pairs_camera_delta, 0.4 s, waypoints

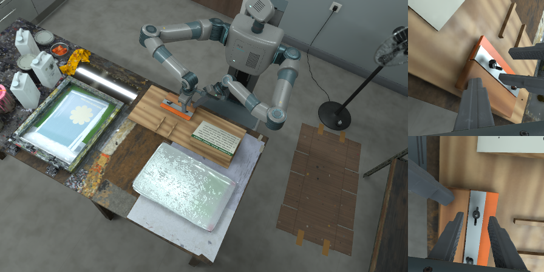R -104 -167 1770, -12 45 89, -49 75 -44, 42. L -53 -184 1821, -75 48 45, -58 -17 -79, 0. Base. Camera 1579, 11 -45 -88

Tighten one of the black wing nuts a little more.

R: position x=+1 y=+1 z=+0 rotation rx=-0.2 ry=+0.5 rz=+0.2 | L: position x=-1 y=+6 z=+14 rotation rx=+0.5 ry=+2.2 rz=-0.8 | base forward=+0 left=+0 turn_left=+0.0
